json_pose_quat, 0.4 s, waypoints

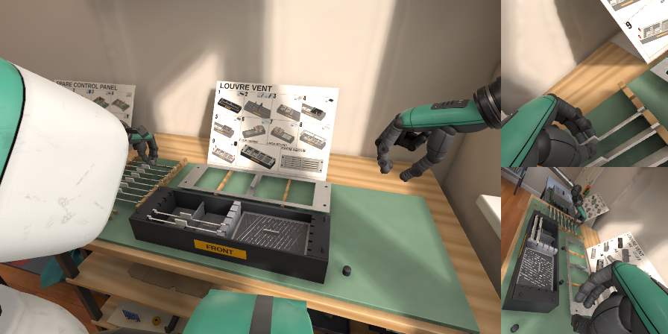R 426 -403 262, 11 15 -98, 54 82 19, 15, tips 15 32 124, 23 61 125, 6 62 125, -10 41 66, -21 39 60. L 746 234 53, 10 -1 -99, -98 15 -10, 3, tips 15 -38 125, 24 -56 125, 6 -56 126, -10 -40 66, -21 -39 59. Base. Camera 24 -216 499, 84 12 -52, 14 -99 -1
{"right": {"position": [0.426, -0.403, 0.262], "rotation": [0.031, 0.283, 0.955, 0.088], "gripper": 0.015, "thumb": [0.015, 0.032, 0.124], "index": [0.023, 0.061, 0.125], "middle": [0.006, 0.062, 0.125], "ring": [-0.010, 0.041, 0.066], "little": [-0.021, 0.039, 0.060]}, "left": {"position": [0.746, 0.234, 0.053], "rotation": [0.035, -0.652, 0.756, -0.038], "gripper": 0.003, "thumb": [0.015, -0.038, 0.125], "index": [0.024, -0.056, 0.125], "middle": [0.006, -0.056, 0.126], "ring": [-0.010, -0.040, 0.066], "little": [-0.021, -0.039, 0.059]}, "base": [0.000, 0.000, 0.000]}

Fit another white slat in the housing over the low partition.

{"right": {"thumb": [0.015, 0.031, 0.124], "little": [-0.022, 0.039, 0.059]}, "left": {"position": [0.745, 0.234, 0.055], "gripper": 0.000, "thumb": [0.015, -0.047, 0.122], "index": [0.024, -0.052, 0.125], "middle": [0.006, -0.051, 0.124], "ring": [-0.010, -0.040, 0.065]}}
